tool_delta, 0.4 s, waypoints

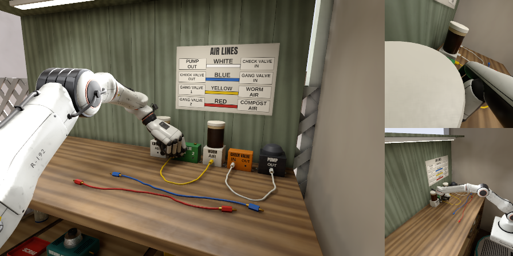R -76 309 881, 9 97 23, 93 0 -37, 0, tips 22 52 155, 26 78 158, 9 64 89, -14 61 80, -31 59 72. Base. Camera 329, 1 19 98, 100 -4 0

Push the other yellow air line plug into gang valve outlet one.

R505500500498494506501t505524487i505476483m500500500r499501499l501500500 B500500500
